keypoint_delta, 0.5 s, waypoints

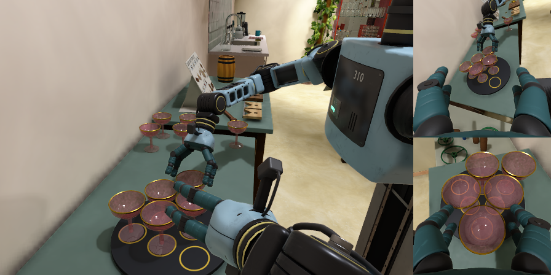R -41 414 638, -27 75 -61, -91 0 41, 96, tips 19 -56 131, 19 56 131, -19 56 131, -19 -57 131. L 21 270 322, -26 40 88, 92 38 10, 112, tips 19 66 131, 19 -66 131, -19 -66 131, -19 66 131. Base. Camera 544, 1 42 91, 100 -2 0

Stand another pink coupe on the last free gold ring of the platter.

R545451577471501494483502533t500500500i500500500m500500500r500501500 L500500500501500501501500501 B500499500
